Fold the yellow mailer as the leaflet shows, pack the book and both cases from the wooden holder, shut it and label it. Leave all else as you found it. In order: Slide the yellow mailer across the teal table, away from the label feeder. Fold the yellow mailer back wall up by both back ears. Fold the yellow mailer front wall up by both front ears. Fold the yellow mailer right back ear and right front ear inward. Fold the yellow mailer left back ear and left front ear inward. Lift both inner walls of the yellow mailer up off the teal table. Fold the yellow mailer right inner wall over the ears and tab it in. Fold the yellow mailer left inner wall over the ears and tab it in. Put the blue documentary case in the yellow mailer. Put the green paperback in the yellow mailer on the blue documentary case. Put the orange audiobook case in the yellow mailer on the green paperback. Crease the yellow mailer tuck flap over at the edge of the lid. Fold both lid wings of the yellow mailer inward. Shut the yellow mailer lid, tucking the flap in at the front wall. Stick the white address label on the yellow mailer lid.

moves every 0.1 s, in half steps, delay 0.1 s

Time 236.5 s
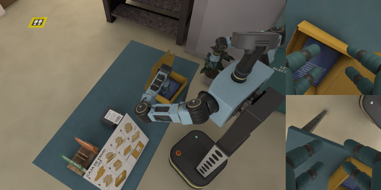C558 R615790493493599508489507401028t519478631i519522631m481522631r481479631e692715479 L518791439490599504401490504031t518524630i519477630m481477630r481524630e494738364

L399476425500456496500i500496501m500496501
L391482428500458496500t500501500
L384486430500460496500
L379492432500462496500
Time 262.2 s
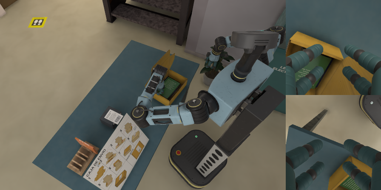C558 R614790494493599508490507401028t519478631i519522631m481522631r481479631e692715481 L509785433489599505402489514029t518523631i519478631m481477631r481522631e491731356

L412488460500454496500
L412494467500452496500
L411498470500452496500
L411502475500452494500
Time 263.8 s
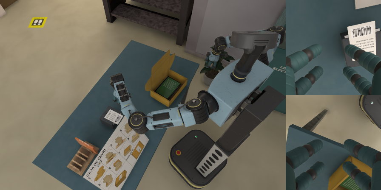C558 R614790494493599508490507401028t519478631i519522631m481522631r481479631e692715481 L456786418500600500435500424030t518523631i519477631m481477631r481523631e490727349

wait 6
L503498499
hold
hold
B501503501
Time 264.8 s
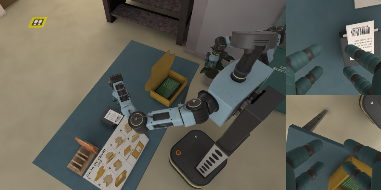C558 R614790494493599508490507401028t519478631i519522631m481522631r481479631e692715481 L456786418500600500436500424030t518523631i519477631m481477631r481523631e490727349

B503511505
B506523511
B509536517
B511546522
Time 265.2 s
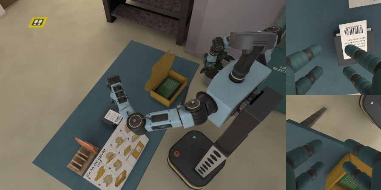C558 R604790491492599507493507401028t519478631i519522631m481522631r481479631e681715480 L448785411500600499438499422030t518523631i519477631m481477631r481523631e483727343

B513554526
B514560528
B515562529
B514561529
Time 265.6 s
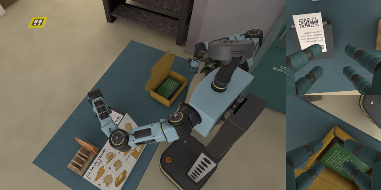C558 R572790478492599507501507400028t519478631i519522631m481522631r481479631e651715473 L423786386500600500444500417030t518523631i519477631m481477631r481523631e464727321

B514558528
L504498500 B513553525
B511544521
B508533517
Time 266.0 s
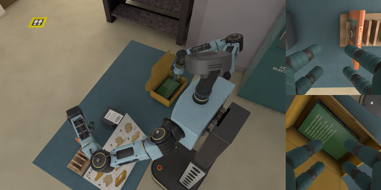C558 R547790465492599507507507401028t519478631i519522631m481522631r481479631e629715467 L404786364500600500450500414030t518523631i519477631m481477631r481523631e451727304

B505521511
B502509505
hold
hold
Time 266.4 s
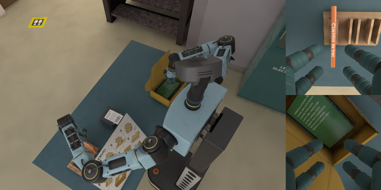C558 R538790460492599507510507401028t519478631i519522631m481522631r481479631e617715463 L398786355500600500452500412030t518523631i519477631m481477631r481523631e445727294

hold
hold
hold
hold
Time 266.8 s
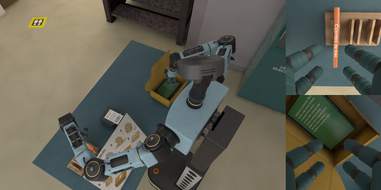C558 R538790461492599506510507401028t519478631i519522631m481522631r481479631e617715463 L398786355500600500452500412030t518523631i519477631m481477631r481523631e445727295

hold
hold
L503520497
L502544494t500499500i500501500m500501500r500499500
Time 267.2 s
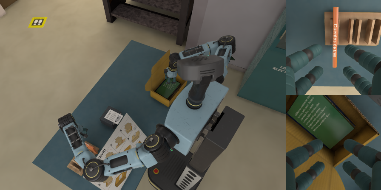C558 R538790461491599506510507401028t519478631i519522631m481522631r481479631e617715463 L398786355500600500452500412030t518523631i519477631m481477631r481523631e445727294

L501570492500498500500t500495499i500508498m500508498r500492498
L501584492t500499500i500501500m500501500r500499500
L502588494t500494498i500509497m500509497r500491497
L501582496t500497501i500502501m500502501r500498501
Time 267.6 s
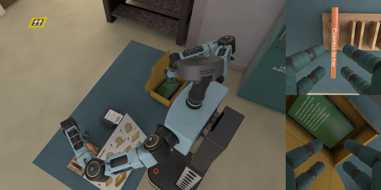C558 R538790460492599506510507401028t519478631i519522631m481522631r481479631e617715463 L398799354501600500453500412023t518520631i519481630m481481630r481518630e446731296

L503570497t500497499i500504499m500504499r500496499
L503554499501500503500t500499501i500499501m500499501r500501501
L503536497t500496499i500507498m500507498r500493498
Lt500501501i500498501m500499501r500501501
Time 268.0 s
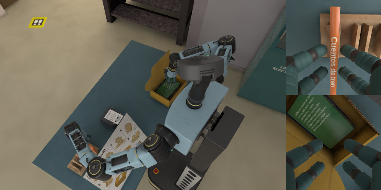C558 R538790461492599506510507401028t519478631i519522631m481522631r481479631e617715463 L398809354500600500453500412015t518516631i519485630m481484630r481515630e447735298

Lt500501501i500498501r500502501
Lt500497500i500502501m500502501r500498501
Lt500495500i500503501
Lt500495500i500504500
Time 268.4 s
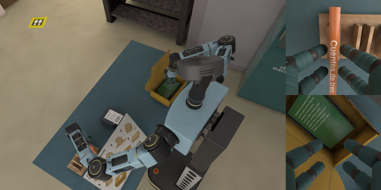C558 R538790461492599506510507401028t519478631i519522631m481522631r481479631e617715463 L398810354500600500453500412011t518514631i519486631m481486631r481513631e447735298

Lt500496500i500504500m500504500r500496500
Li500505500m500499500r500496500
Lt500497499i500504499m500504499r500496499
Lt500492496i500513494m500513494r500488494
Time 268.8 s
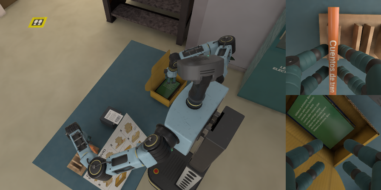C558 R538790461492599506510507401028t519478631i519522631m481522631r481479631e617715463 L398810354500600500453500412008t518511631i519488632m481487631r481511631e447735298

Lt500487493i500520489m500521489r500481490
Lt500486493i500522488m500522489r500480489
Li500521489
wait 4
L500480500
L500460500
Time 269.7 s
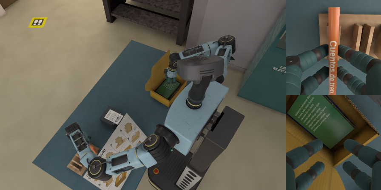C558 R538790461492599506510507401028t519478631i519522631m481522631r481479631e617715463 L398810354500600500453500412005t518510630i519489631m481489630r481510630e447735298

L500426500
L500400500
L490376504
L480368511
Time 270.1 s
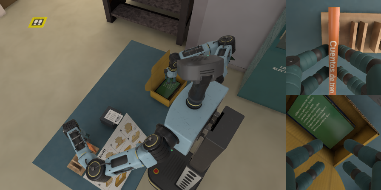C558 R538790460492599506510507401028t519478631i519522631m481522631r481479631e617715463 L397796354499600500453500412005t518510630i519489631m481489630r481510630e446731295

L472378515
L474398517e484464530
L481434510
L491464505
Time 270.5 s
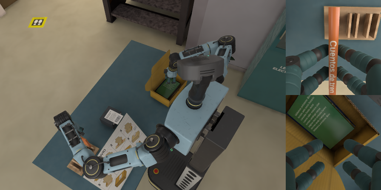C558 R538790461492599506510507401028t519478631i519522631m481522631r481479631e617715463 L393780357500600500453500412005t518510630i519489631m481489630r481510630e444726297

hold
hold
hold
hold
B499497499
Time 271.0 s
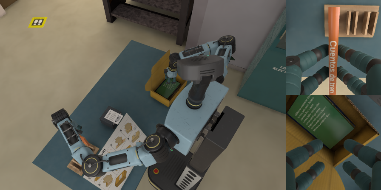C558 R538790460492599506510507401028t519478631i519522631m481522631r481479631e617715463 L393777357500600500453500412005t518510630i519489631m481489630r481510630e443724299

B497489495
B493477488
B490464482
B486454477
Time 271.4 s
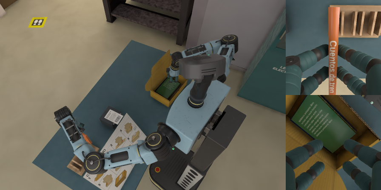C558 R547789465492599507507508401028t519478631i519522631m481522631r481479631e627715466 L399778366500600500450500413005t518510630i519489631m481489630r481510630e449724307

B484446474
B482441471
B482439470
B482440470
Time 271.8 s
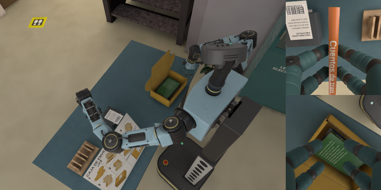C558 R579790480492599507499507400028t519478631i519522631m481522631r481479631e657715474 L423777394500600500443500418005t518510630i519489631m481489630r481510630e467724330

B483443472
B484449475
B487458479
B491469484
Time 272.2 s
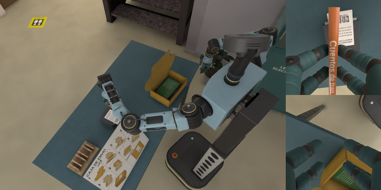C558 R608790491492599508491507401028t519478631i519522631m481522631r481479631e685715479 L447777416499600500437499422005t518510630i519489631m481489630r481510630e484724349

Lt500488495 B495481491
hold
hold
hold
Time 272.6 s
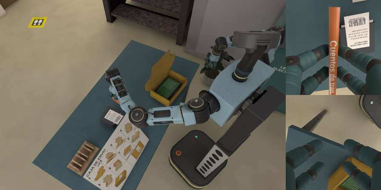C558 R614790493493599508490507401028t519478631i519522631m481522631r481479631e691715480 L451777421499600500436500423005t518510630i519489631m481489630r481510630e489724354

L501498496
hold
hold
hold
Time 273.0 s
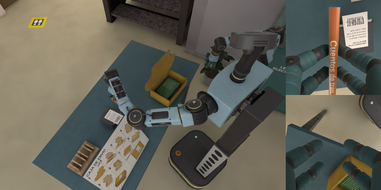C558 R614790493493599508490507401028t519478631i519522631m481522631r481479631e691715480 L450777420500600500436500423005t518510630i519489631m481489630r481510630e488724353

hold
hold
hold
hold
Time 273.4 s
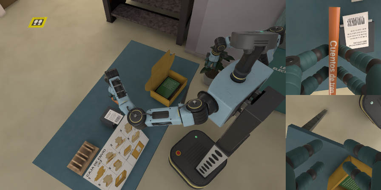C558 R614790493493599508490507401028t519478631i519522631m481522631r481479631e691715480 L450777420500600500436500423005t518510630i519489631m481489630r481510630e488724353

hold
L530500495500510500500
L558502491500520500500
L591506487499532502500
L614506485499542504500
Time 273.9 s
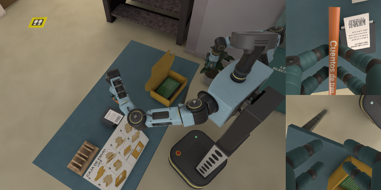C558 R614790493493599508490507401028t519478631i519522631m481522631r481479631e691715480 L454778420499600500433500426005t518510630i519489631m481489630r481510630e489725351

L629508485496548505500
L634508487496550505500
L634510487496550505500
L636512490496550505500
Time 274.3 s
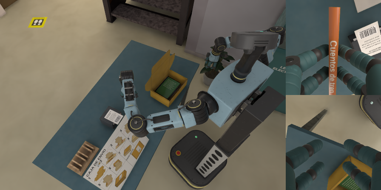C558 R614790493493599508490507401028t519478631i519522631m481522631r481479631e691715480 L475779418496600499416496447005t518510630i519489631m481489630r481510630e490725342

L631512495495550507500
L628510502497550507500
L623510515497550507500
L618510528499550508500
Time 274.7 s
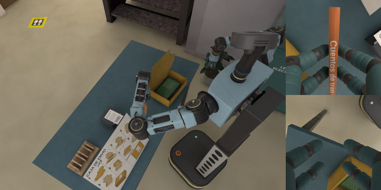C558 R614790493493599508490507401028t519478631i519522631m481522631r481479631e691715480 L496781418491600499404491472005t518510630i519489631m481489630r481510630e490728343

L613510541498550510500e502528574
L608508554500550511500
L600508566502550512500
L596508577502548512500
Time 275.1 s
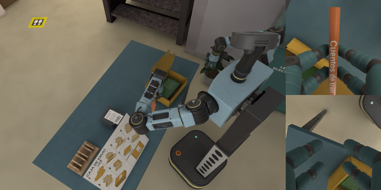C558 R614790493493599508490507401028t519478631i519522631m481522631r481479631e691715480 L513783425485599501401485499005t518510630i519489631m481489630r481510630e491733357

L589508590504548512500
L585508599506548513500
L581508608505548515500
L580508612505548515500
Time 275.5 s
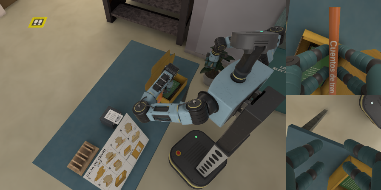C558 R614790493493599508490507401028t519478631i519522631m481522631r481479631e691715480 L528785440479597507406478525005t518510630i519489631m481489630r481510630e496736376

L578506616507548516500
L575506612507548514500
L567504600506542511500
L555504583505536509500
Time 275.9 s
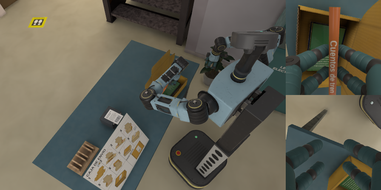C558 R614790493493599508490507401028t519478631i519522631m481522631r481479631e691715480 L540786459474595516418470548005t518510630i519489631m481489630r481510630e506736393

L535502553504524506500
hold
hold
Li500521488r500480489
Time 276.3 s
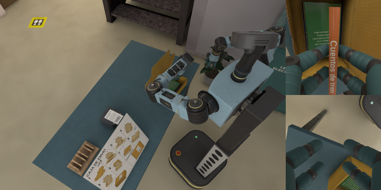C558 R614790493493599508490507401028t519478631i519522631m481522631r481479631e691715480 L546787468473594520426466558005t518510630i519489631m481489630r481510630e511735399

hold
L499498497502500501500
hold
hold
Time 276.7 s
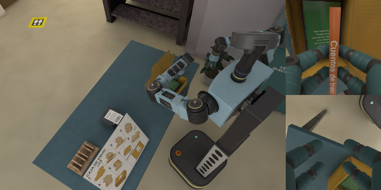C558 R614790493493599508490507401028t519478631i519522631m481522631r481479631e691715480 L546787468473594521426466558005t518510630i519490630m481489630r481510630e511735398

hold
hold
hold
L498498495
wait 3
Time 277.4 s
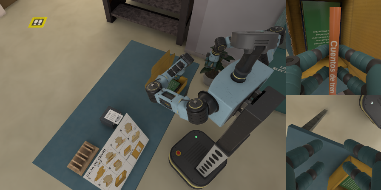C558 R614790493493599508490507401028t519478631i519522631m481522631r481479631e691715480 L545787468473594521426466558005t518510630i519490630m481489630r481510630e510735398

hold
L495512502504500506500
L489524506510500513500
L483542510518500520500
L480552513521500523500
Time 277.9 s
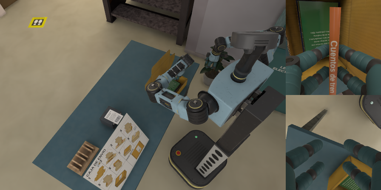C558 R614790493493599508490507401028t519478631i519522631m481522631r481479631e691715480 L544790469468591525428459557005t518510630i519490630m481489630r481510630e511736398

L480560513521500523500
L482560512518500520500
L485558509511500515500
L489556506507502509500
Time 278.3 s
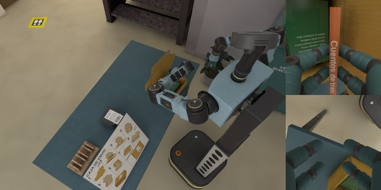C558 R614790493493599508490507401028t519478631i519522631m481522631r481479631e691715480 L541800472457584533434446552005t518510630i519490630m481489630r481510630e513739398

L492550503
L496542500
L502534494
L509528489
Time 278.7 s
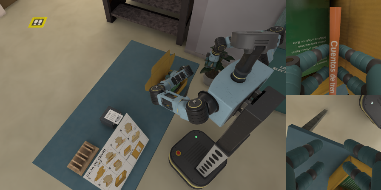C558 R614790493493599508490507401028t519478631i519522631m481522631r481479631e691715480 L540807473456583535435444552005t518510630i519490630m481489630r481510630e515742398

L515526484
L518526481t500491496i500516492m500516493r500484492
L518528481t500497499i500506498m500505498r500495498
L517530483t500502501i500499500m500499500r500502501
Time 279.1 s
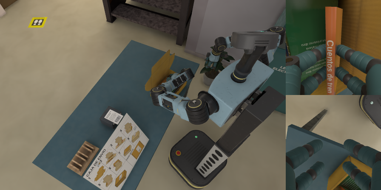C558 R614790493493599508490507401028t519478631i519522631m481522631r481479631e691715480 L542811471456583535436444552006t518510630i519488631m481488631r481509630e516744397

L517532483
L515530484499498497500
L509522489494498493500t500503500i500500499m500500499r500504501
L505514493490500487500t500506500i500498499m500497499r500508501
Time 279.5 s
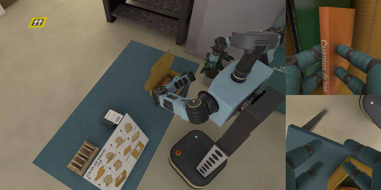C558 R614790493493599508490507401028t519478631i519522631m481522631r481479631e691715480 L545816468457583534435445552011t518512631i519485632m481484632r481510630e518747397

L501510496487500484500t500510500i500495499m500495499r500512501
L499508497486500481500t500507500i500495499m500495499r500511501
L499508497487500484500t500506500i500493499m500494500r500508500
L498506499487500484500t500505500i500491499m500493500r500506500
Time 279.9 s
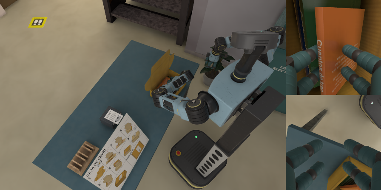C558 R614790493493599508490507401028t519478631i519522631m481522631r481479631e691715480 L545818468464589528430455555025t518521631i519479631m481479631r481522631e518747396

L500508500489500485500i500495500
L498506499491500485500t500505500i500495500m500494500r500505500
L498508499492500488500m500495500
L498508499492500488500t500505500i500496500m500495500r500505500
